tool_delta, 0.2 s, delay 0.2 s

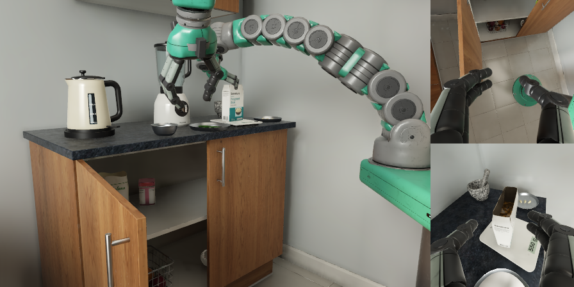R 46 9 1570, 36 45 82, 92 1 -40, 86, tips 0 -52 145, 12 51 147, -12 51 147. L -51 28 681, -9 89 46, 89 -14 43, 47, tips 0 39 146, 12 -25 147, -12 -25 147. Camera 578, 0 18 98, 100 0 0

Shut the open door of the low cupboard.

R525494454501501501501t500500500i500500500m500500500 L493427542507498501468t500479499i500513500m500513500
